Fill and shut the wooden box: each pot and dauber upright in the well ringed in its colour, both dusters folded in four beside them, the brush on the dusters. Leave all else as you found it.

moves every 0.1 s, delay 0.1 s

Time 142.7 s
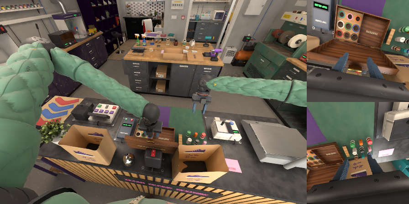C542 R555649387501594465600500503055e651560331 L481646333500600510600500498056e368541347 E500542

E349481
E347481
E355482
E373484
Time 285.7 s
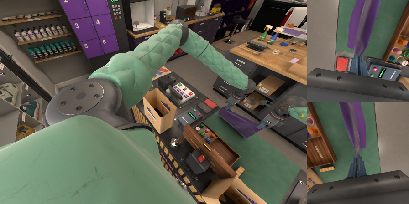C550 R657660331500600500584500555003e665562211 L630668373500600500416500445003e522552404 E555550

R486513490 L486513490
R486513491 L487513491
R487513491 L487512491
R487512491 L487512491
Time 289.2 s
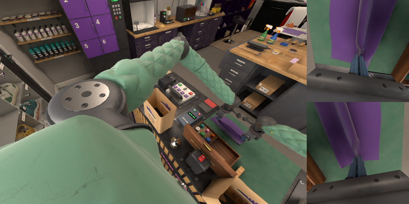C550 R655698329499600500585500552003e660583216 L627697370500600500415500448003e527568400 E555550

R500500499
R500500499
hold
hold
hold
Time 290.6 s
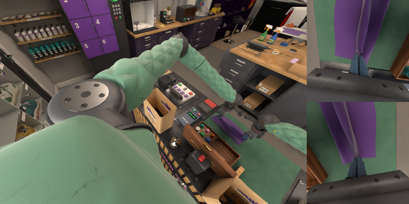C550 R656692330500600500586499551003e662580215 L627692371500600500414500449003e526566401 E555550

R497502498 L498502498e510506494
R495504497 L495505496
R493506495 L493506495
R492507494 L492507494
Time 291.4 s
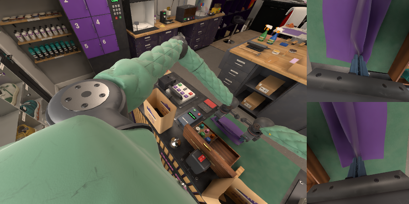C550 R651699327500600499586500551003e661583215 L623698368500600500414500449003e525568401 E555550

L497501498
hold
L500498498
hold
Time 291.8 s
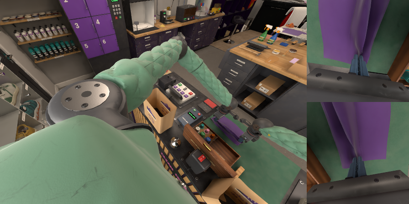C550 R651699326500600499586500551003e661582215 L622699368500600500414500449003e525568401 E555550

hold
hold
R502499501501499500500 L503499500500499501500
R505499503 L506499502
R507499504 L508498503
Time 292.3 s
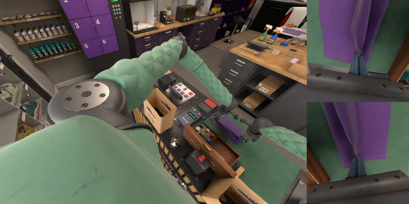C550 R652699327500600500585500552003e661583215 L624699368499600500415499448003e526568401 E555550

R507498504 L507498504
R506498503 L506498503
R505498502 L505498503
R503499501 L503499501
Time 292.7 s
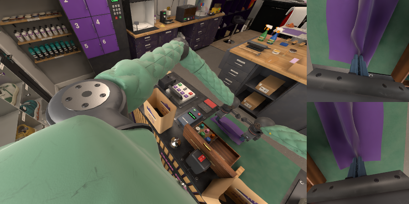C550 R655699329500600500585500552003e660583216 L627699370499600500415499448003e527569400 E555550

R501499500
hold
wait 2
R500499499 L500499499
R501500499500500500511 L501499500500500500511
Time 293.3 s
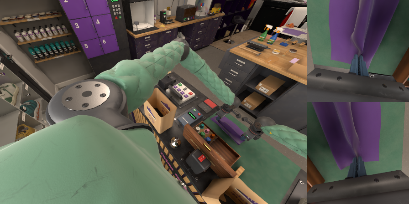C550 R655699329500600500585500552003e660583217 L627699370499600500415499448003e528570399 E555550

R502499501 L503499501
R504499502500500500522 L504499502500500500522
R505499502 L504498502
R505499501500500500511 L505498502500500500511
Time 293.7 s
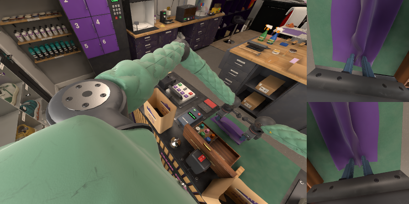C550 R657699330500600500585500552025e660584218 L629699371499600500415499448025e528570399 E555550

R505498501 L505498501
R504498501500500500511 L504498501501500499511
R504498502 L505498502
R504499502500500500509 L505498502500500500509
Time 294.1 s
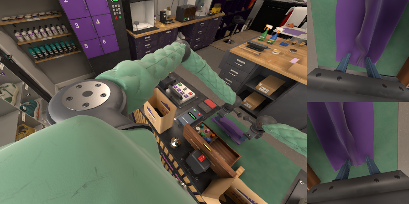C550 R659699332500600500585500552047e659584219 L631699372500600500415500448047e529571398 E555550

R505499502 L504498502
R504498501 L503498501
hold
L500498500
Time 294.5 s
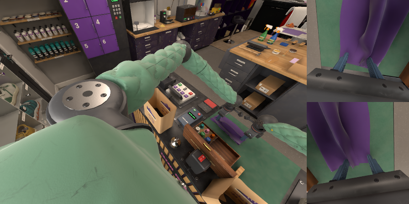C550 R661699333500600500585500552056e659584219 L633699373500600500415499448055e530572398 E555550

hold
R499498499
hold
hold
R498495498501500500494 L498495498500500500494
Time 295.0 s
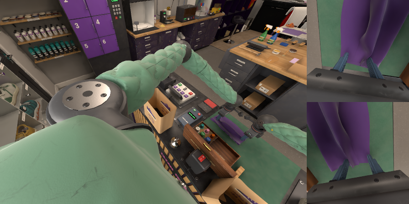C550 R661699333500600500585500552056e659584220 L633699374500600500415500448055e530572398 E555550

R496493497501500500477 L497492497501500500483
R493494495 L495493496
R491497493500501500468 L493496495500500500490
R491498493 L493498495
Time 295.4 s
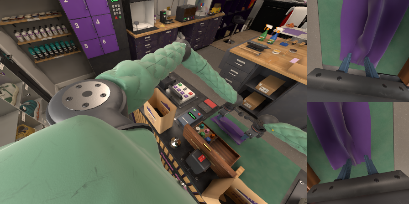C550 R659697332500600501585500552022e660583217 L631697373500600501415500448029e528570399 E555550

R492499494 L494499496
R495502496 L496502497
R498505498 L498505498
hold
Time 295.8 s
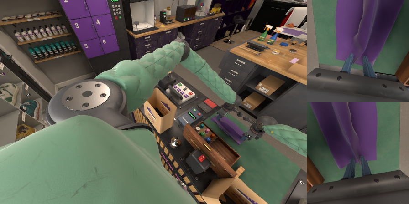C550 R657698330500600501586500551018e660584217 L630698372500600500415500448029e528571399 E555550

L500500499
hold
hold
hold
R499499499
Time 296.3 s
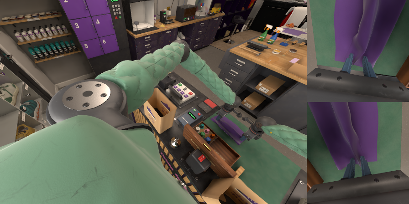C550 R657699330500600501586500551018e660584217 L630699372500600500415500448029e528571399 E555550

R499500499 L499499499
L500500499
R500500499 L500500499
R500500499
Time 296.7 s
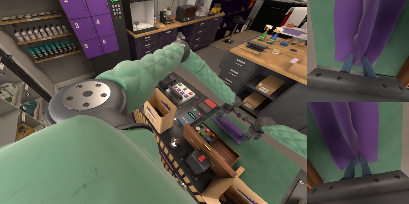C550 R657699330500600501586500551018e660584217 L630700372500600500415500448029e528572399 E555550

L499500499
R499500498
hold
L499500499
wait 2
R500499499500500500507 L500500499500500500507
R502500500 L501499500
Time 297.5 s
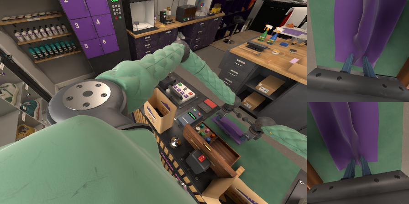C550 R657700330500600501586500551018e660584217 L630700372500600500415500448028e528572399 E555550

R503500501500500500513 L502499501500500500513
R503499501 L503500501
R503499501500500500507 L503499501500500500507
R503500501 L502500500
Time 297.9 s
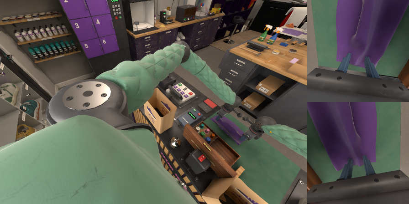C550 R658700331500600500586500552038e660585218 L632700373500600500415500448048e529572398 E555550

R502499500500500499506 L502500500500500500507
R503499500 L502499501
R503499501500500500507 L502499501500500500506
R503499501 L503499501
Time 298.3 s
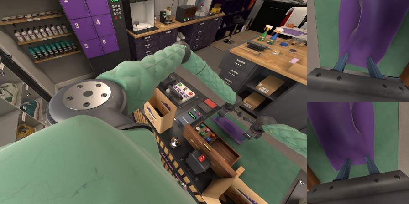C550 R660700332500600500586500552051e660585219 L633700374500600500415500448061e530573398 E555550

R503500501500500500506 L503500501501500500507
R503499501 L502500501
R502499500 L501499501500500500500
hold
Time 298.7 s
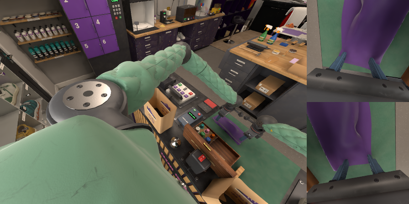C550 R661700333500600500586500552057e659585220 L634700374500600500415500448068e530573398 E555550

hold
hold
R499488499 L499495499
R499478499 L499491499
R499476500501506500500 L499487499
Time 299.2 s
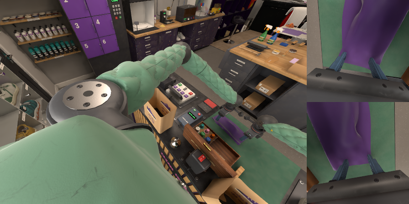C550 R661697332500600500586500552057e660582218 L634699374500600500415500448068e530572398 E555550

R499481499500512500500 L499484499
R499484499500515500500 L499484499
R498486501500516500500 L499486499500500500497
R498487502500516500500 L499487499
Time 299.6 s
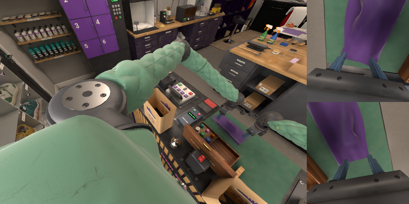C550 R661689333500600501594500535057e661579217 L634693374500600500415500448068e528569399 E555550

R497487502500517500500 L498487501500500500496e506498497
R497488502500517500500 L497488502
R497488503500516500500 L496487503
R496489504500516500500 L495488503
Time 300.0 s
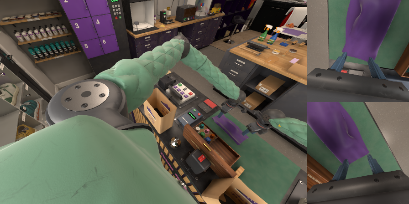C550 R660685334500600500599500510057e661578217 L633689375500600500415500448064e526566401 E555550

R496489505500517499503 L495487504500500500497
R496490505500516499500 L494488505
R495491506500516500500 L494489506
R495492506500517500500 L493490506
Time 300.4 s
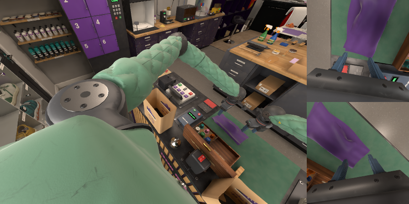C550 R658681337501600500599499485060e661577218 L631684378500600500415500448061e523563403 E555550

R495492507500517500500 L492489507500500500496
R495493507500516500500e495502515 L492489507
R494494507500516500500 L491489508
R493494509500516500500 L490490509e498499501
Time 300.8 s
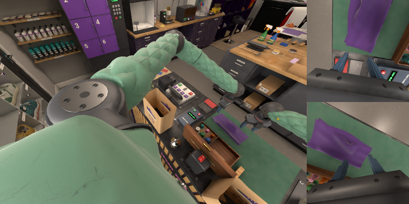C550 R656678340501600500592499460060e660576222 L628680381500600500415500448057e518561405 E555550

R493494509500516500500 L490491509500500500497e498499501
R493495509500517500500 L490491510e497501501
R493496510500517500500 L489491511
R492496511500516500500 L489492511
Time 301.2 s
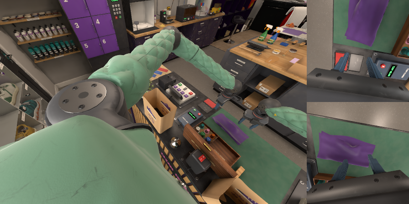C550 R653676345500600500579500438060e659576226 L623676386500600500415500448054e513558407 E555550

R491497511500516500500 L487493512501500500497
R492496512500516500500 L487492513
R491497512500516500500 L487493513
R492498509500513499500 L490495510e500502500
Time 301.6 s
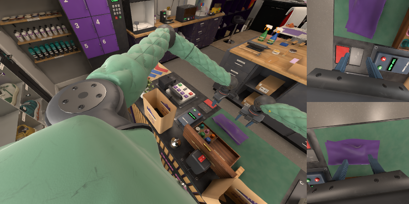C550 R650676351500600499561499421060e657578231 L618674392501600500415501448051e506557410 E555550

R496498506500508499500 L493497506
R498498502501504500500 L496497502
hold
R500499498500500500500
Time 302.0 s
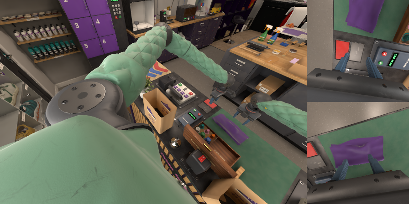C550 R648675353500600500552499415060e656578232 L616673395501600500415501448051e505555410 E555550

hold
R499498499
hold
hold
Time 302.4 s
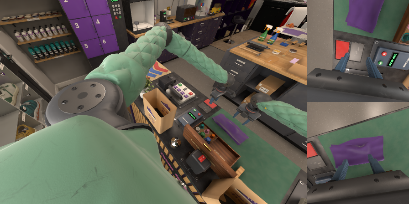C550 R648676354500600499552499415060e656578233 L616673395500600500415501448051e505555410 E555550

hold
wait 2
R500499498
hold
hold
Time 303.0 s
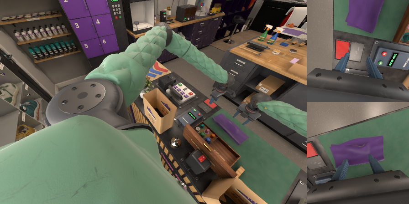C550 R648676353500600499552499415060e656578233 L616673395500600500415501448051e505555410 E555550

hold
R496505497
R492512495500501500500
R490518494500502500500
R490522494501503500503
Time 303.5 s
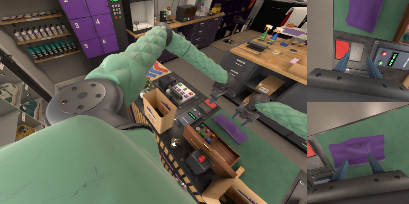C550 R646679352500600499551499414060e655581233 L616673395500600500415501448051e505555410 E555550

R491525495
R493526496501502500500
R494526497
R496525497
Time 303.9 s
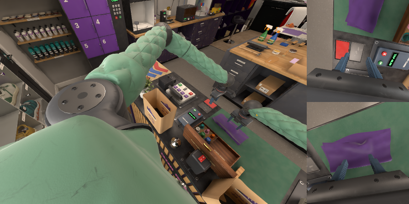C550 R643691351500600500548500412063e653588233 L616673395500600500415501448051e505555410 E555550

R499519497500500500500
R499513498
R499505499
hold
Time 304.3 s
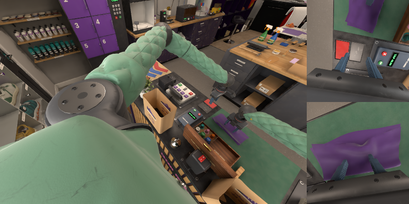C550 R642699351500600500548500412063e651592234 L616673395500600500415501448051e505555410 E555550

hold
hold
R500500498
R500502498
R499504499
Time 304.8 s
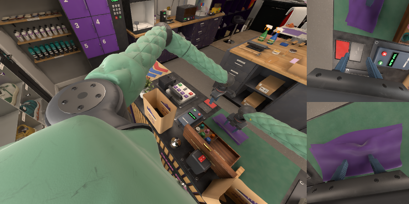C550 R642700351500600500548500412063e651592234 L616673395500600500415501448051e505555410 E555550

R499504499
R499505499500500500497
R499504499500500500490
R499504499500500500490
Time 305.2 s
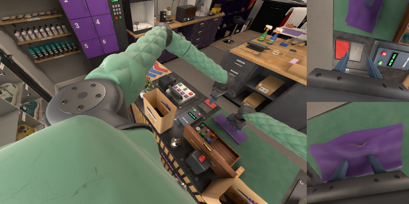C550 R643700351500600500548500412062e652593235 L616673395500600500415501448051e506556411 E555550

R499504498500500500509
hold
hold
hold
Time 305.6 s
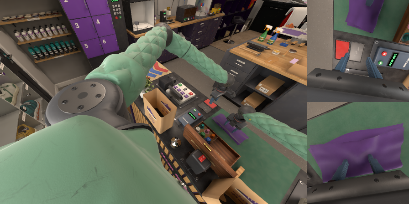C550 R643700351500600500548500412062e652593235 L616673395500600500415501448051e505556410 E555550

hold
hold
R499504498500500500490
R499504498500500500490
R499504498500500500490
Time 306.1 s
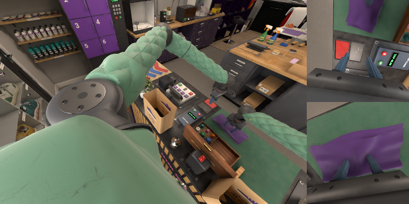C550 R643700351500600500548500412052e652593235 L616673395500600500415501448051e505556411 E555550

R499504497500500500490
R499504497500500500490
R499504497500500500490
R499504498500500500490
